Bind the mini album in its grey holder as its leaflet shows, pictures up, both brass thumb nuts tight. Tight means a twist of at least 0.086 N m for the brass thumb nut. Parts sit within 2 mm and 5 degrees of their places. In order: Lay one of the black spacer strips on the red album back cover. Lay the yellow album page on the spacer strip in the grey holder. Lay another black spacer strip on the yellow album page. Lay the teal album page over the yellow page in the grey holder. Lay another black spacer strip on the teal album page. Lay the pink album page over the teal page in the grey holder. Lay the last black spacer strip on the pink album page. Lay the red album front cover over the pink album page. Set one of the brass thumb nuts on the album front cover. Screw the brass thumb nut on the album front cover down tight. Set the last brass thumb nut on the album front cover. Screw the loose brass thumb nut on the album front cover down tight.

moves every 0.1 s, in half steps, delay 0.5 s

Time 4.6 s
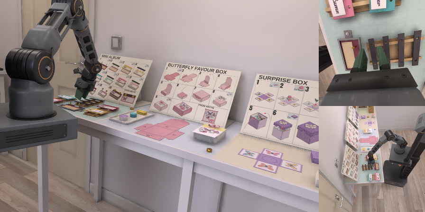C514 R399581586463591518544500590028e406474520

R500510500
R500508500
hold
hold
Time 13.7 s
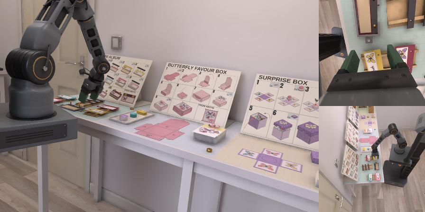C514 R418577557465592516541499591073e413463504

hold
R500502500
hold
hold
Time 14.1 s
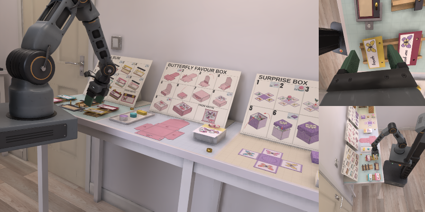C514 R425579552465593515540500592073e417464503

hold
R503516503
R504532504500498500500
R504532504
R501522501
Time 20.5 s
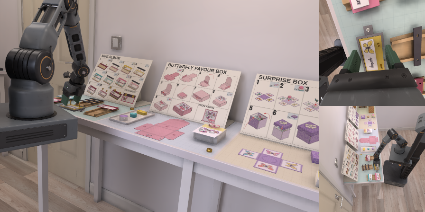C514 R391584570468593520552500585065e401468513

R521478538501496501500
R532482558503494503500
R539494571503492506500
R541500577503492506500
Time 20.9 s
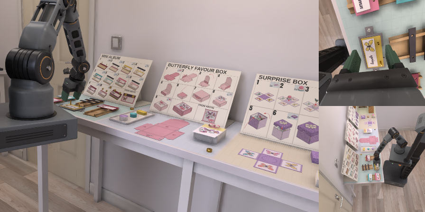C514 R391580570468593520552500585065e401466511

R540502573501492504500
R530504557
R522508540501498501500
R511510520
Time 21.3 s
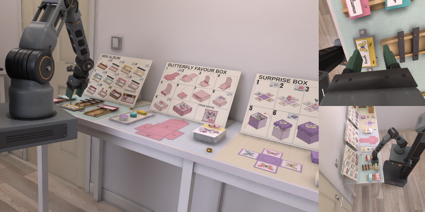C514 R395577577467592520550500587051e403467513

R504508507
hold
R500502500
hold
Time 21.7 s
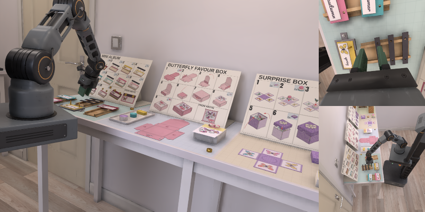C514 R402578592462591518545501589029e408476521

hold
hold
R500518500
R500534500500498500500
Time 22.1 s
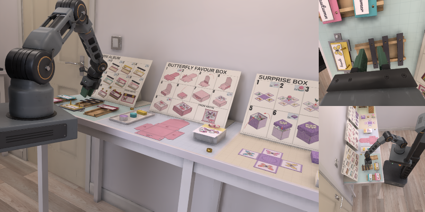C514 R404579595462591519545500589029e409478524

R500532500
R500520500
R500510500
R500508500
hold
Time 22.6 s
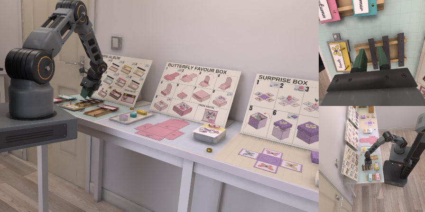C514 R404582595462591519545500590029e409479524

hold
hold
R500500500501500501471
hold
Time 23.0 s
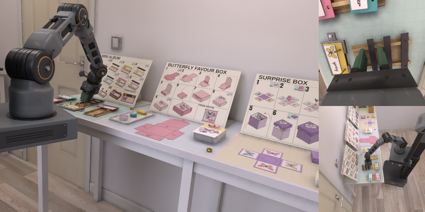C514 R404586595462591518544500590029e409482526

R500500500500500500500
hold
hold
hold
R501492499
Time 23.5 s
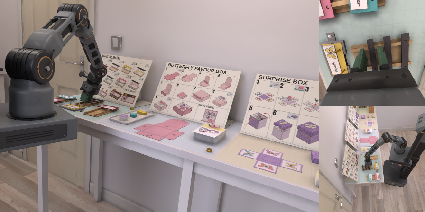C514 R404586595462590519544500590029e409482527

R501476499
R495464486500502500500
R481460463500506500500
R467468440500510500500
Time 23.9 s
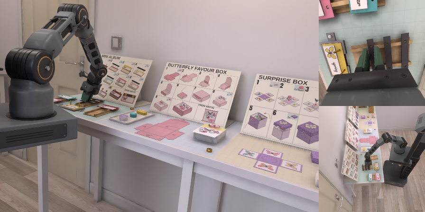C514 R404586595462590519544500590015e409482527

R460482422500510500500
R460500422499508499500
R468510439497506500500
R481514463499504501500
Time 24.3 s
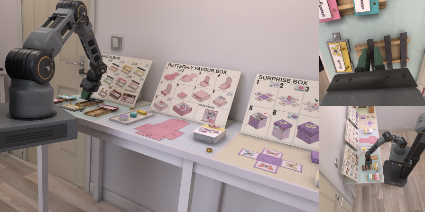C514 R403581593462590519545500589015e409479524

R493512484
hold
R500502500
hold
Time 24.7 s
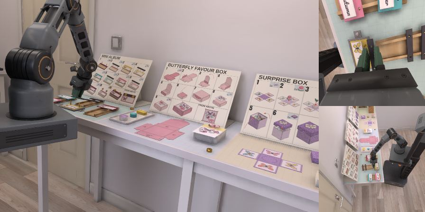C514 R395578577464591522551500586015e404469514

hold
R500504500
R501506501
R501510501
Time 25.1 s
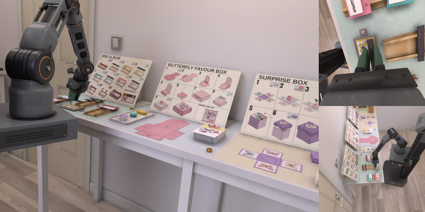C514 R394580574464591522552500585015e403468513

R500512500
R500514500
R500516500
R500516500
R500516500
R500512500
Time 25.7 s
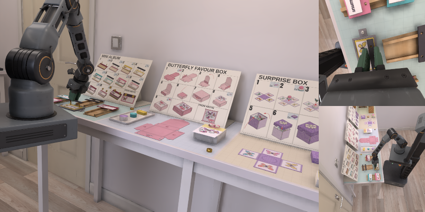C514 R394582574464591522552500585015e404468514

hold
R500502500
hold
hold
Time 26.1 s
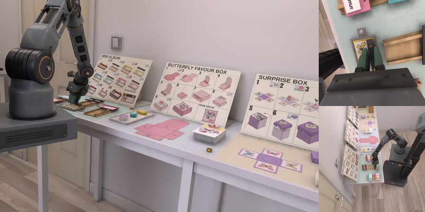C514 R394585574464591522552500585015e404470516

hold
R501500499500500500510
R500500500500500500507
R500500500
hold
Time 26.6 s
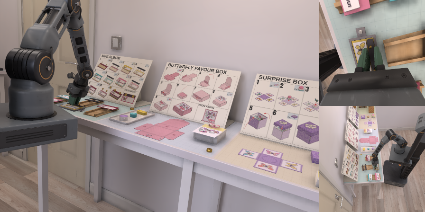C514 R394587574464591522552500585015e404471517

hold
hold
hold
hold
R500488500500500500540
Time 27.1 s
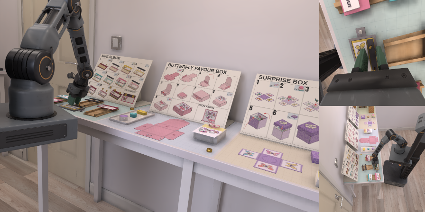C514 R394587574464591522552500585022e404471517

R500478500500500500540
R501470499500500500540
R497468503500500500540
R483468525500500500540
R468472553501500501540
R455484574501502501540
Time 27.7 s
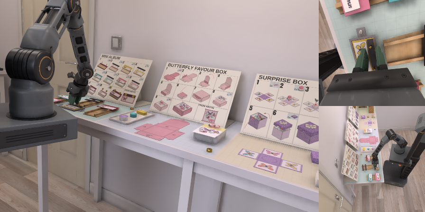C514 R394585575464591522552500585022e404471517

R448494584501502501540
R442498590501502501534
R444500591501502501500
R447500588503502503500
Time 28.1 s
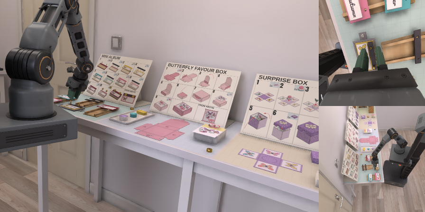C514 R392579576464591522552500585022e403468514

R448500584
R458506566
R471510548
R486510525
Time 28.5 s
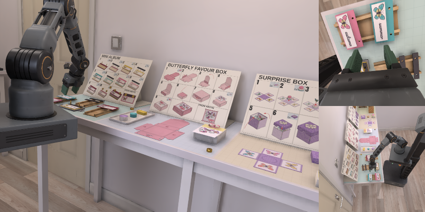C514 R380577596463590523553500585062e398474521

R496508510
R500506500
hold
hold
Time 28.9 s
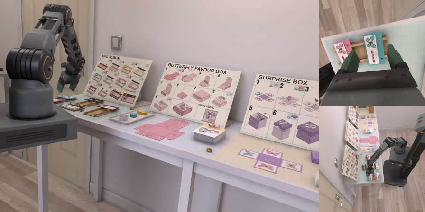C514 R371578610462590524554500584074e393484529

hold
R500510500
R499520499
R497524497
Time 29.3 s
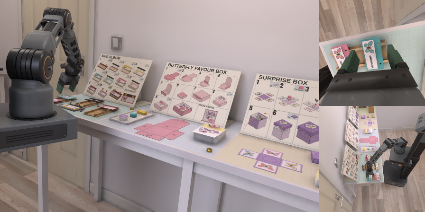C514 R369580613462589524554500584074e392487532

R499520496
R500516497
R500516500
R501512501
R500508500
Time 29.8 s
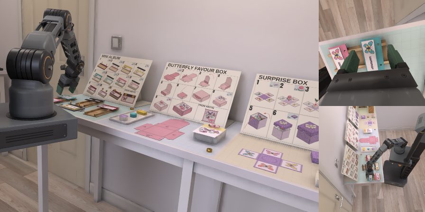C514 R369582613462589524554500584074e392488532

hold
hold
hold
R500500500500500500460
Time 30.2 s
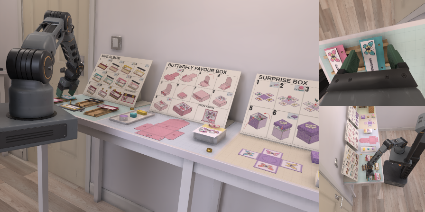C514 R369586613462589524554500584074e391490533

R500500500500500500460
R500500500500500500460
hold
R501498499500500500460
R501498499500500500460
R500500500500500500490
R500500500500500500490
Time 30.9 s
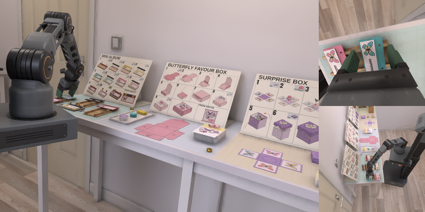C514 R369587613462589524554500584074e391491534

R500492500500500500490
R500476500
R509464486
R520458461
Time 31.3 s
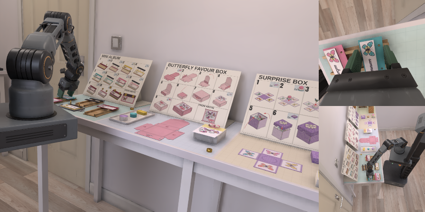C514 R369587613462589524554500584057e391490534

R533464434500498500500
R544480413
R549496402
R552500399499498501500
R552502399
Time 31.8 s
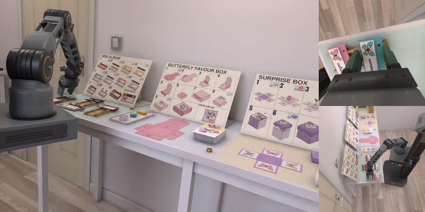C514 R369582612462589524554500584057e392487532

R551502400499498499500
R544506413499498499500
R532512433
R520516458
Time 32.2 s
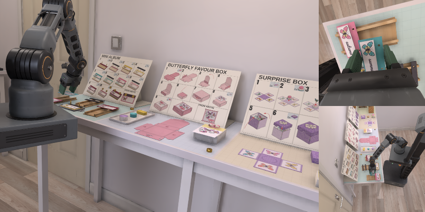C514 R378578595462589525553499585057e396475522

R510514482
hold
hold
hold
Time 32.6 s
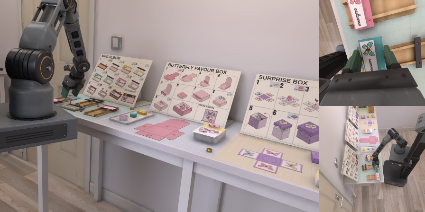C514 R388578575462589524552499585057e401467512

R500504500
R500508500
R500512500
R500514500
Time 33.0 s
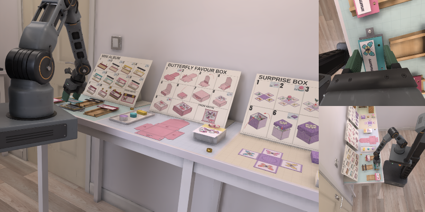C514 R391580570462589524552500585057e403466511

R500516500
R500516500
R500518500
R500516500
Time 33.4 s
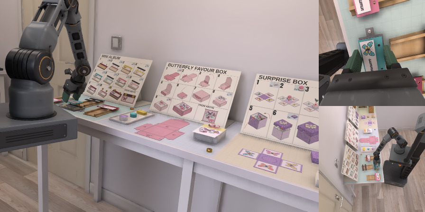C514 R391582570462589523552500585057e403466512

R500512500
R500506500
R500504500
hold
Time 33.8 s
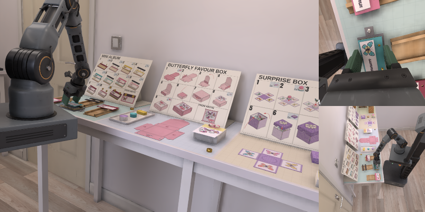C514 R391585570462589523552500585057e403468514

hold
hold
R500498500500500500510
R500498500500500500508
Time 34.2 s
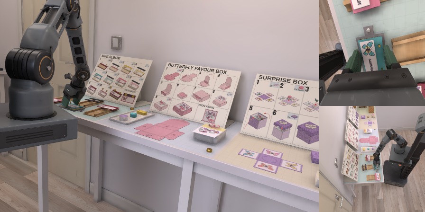C514 R391587570462589524552500585057e403470516

hold
hold
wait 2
R500494500
R500482500
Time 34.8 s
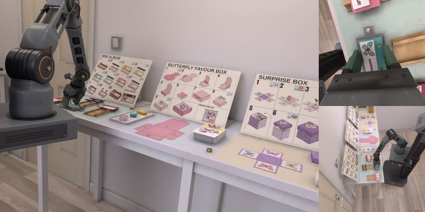C514 R391587570462589524552500585061e403470516

R501470499
R501464499
R500470500
hold
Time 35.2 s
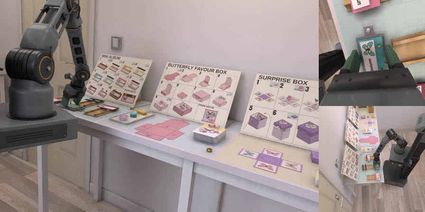C514 R391587570462589524552500585065e403470516

R500498500
hold
hold
R510488519500498500464
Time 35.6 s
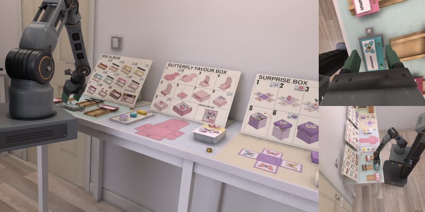C514 R391581570462589524552500585065e403467512

R521480538
R533484560500496500500
R539494571499494499500
R543498581499494499500
R543500581500494500500
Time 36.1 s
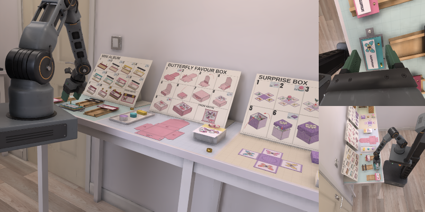C514 R391580570462589524552500585065e403466511

R541502577501494499500
R540502573501494499500
R532504558
R522508540
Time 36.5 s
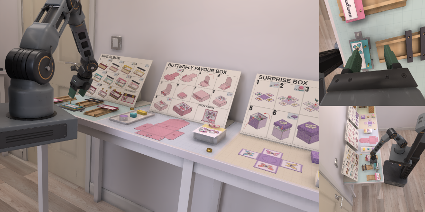C514 R397577581461590522549500587054e405470515

R508510520500500500500
R501508507
R500504500
R500502500
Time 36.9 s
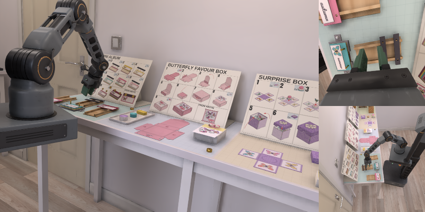C514 R405577598461590520545500589029e410479524

hold
hold
hold
R500516500
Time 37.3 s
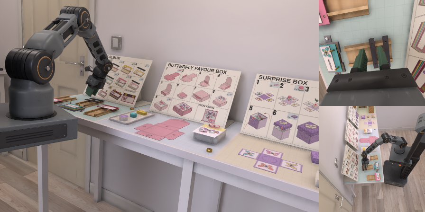C514 R408579604461590519545500589029e411485528

R499532501500498500500
R499534501
R499522501
R500512500
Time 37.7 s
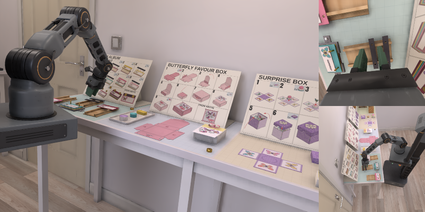C514 R408580604461590520545500589029e411485528

hold
R500502500
hold
hold
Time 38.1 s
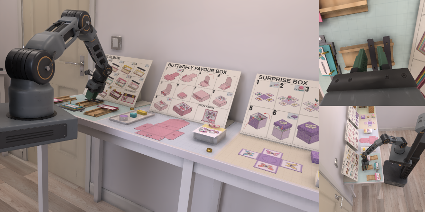C514 R408585604461590519544500590029e412488530

R500500500500500500471
hold
hold
hold
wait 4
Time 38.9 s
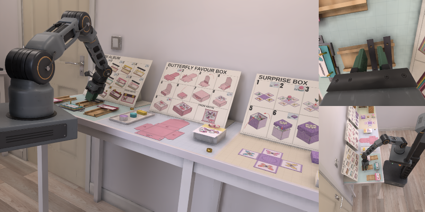C514 R408586604461590519544500590029e412489530

R501492499
R501476499
R493464487500502500500
R482460464500504500500
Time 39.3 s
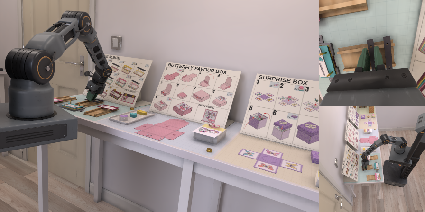C514 R408586604461590519544500590015e412489530

R470468440500506500500
R460484422500506500500
R454496410500508500500
R454500410499508501500
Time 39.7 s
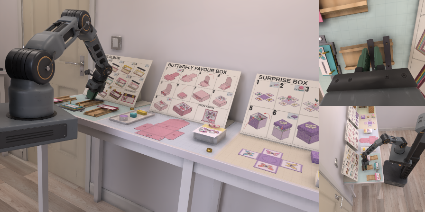C514 R408583604461590520544500590015e412487530

R460504422499506501500
R471510442
R482512464
R493510484
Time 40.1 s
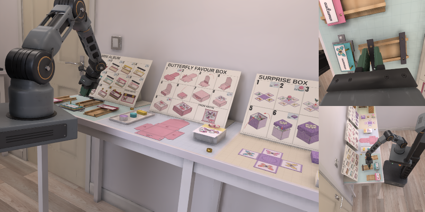C514 R401578590462590522548499588015e408476521

R497506497
hold
hold
hold
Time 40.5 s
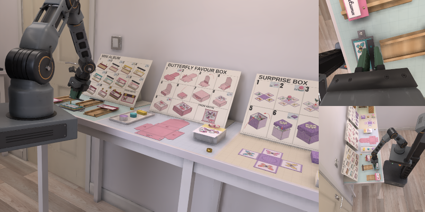C514 R394579575462590523552500586015e404468513

R503504500500502500500
R503506500
R500510500
R500514500
R500518500
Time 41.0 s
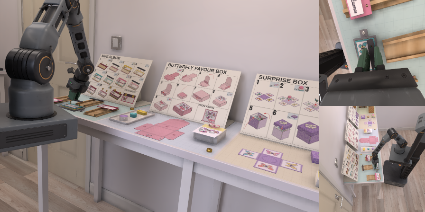C514 R393580574462590523551500586015e404468513

R500520500
R500514500
R500508500
hold
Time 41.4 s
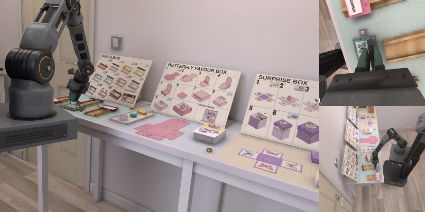C514 R394582574462590523552500585015e404468514

hold
hold
R500500500500500500510
R500500500500500500507
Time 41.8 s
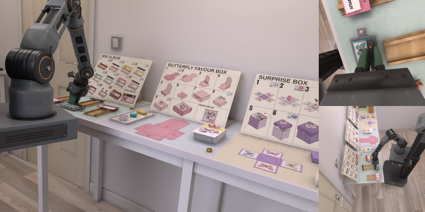C514 R394585574462590523552500585015e404470516

hold
hold
hold
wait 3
R500498500500500500540
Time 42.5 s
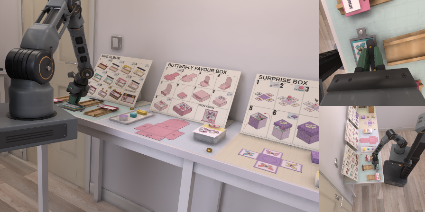C514 R394586574462590523552500585020e404471517

R500490500500500500540
R500482500500500500540
R500476500500500500540
R496472501500500500540
R477472511500498500532
R452474522
R429484533500498500500
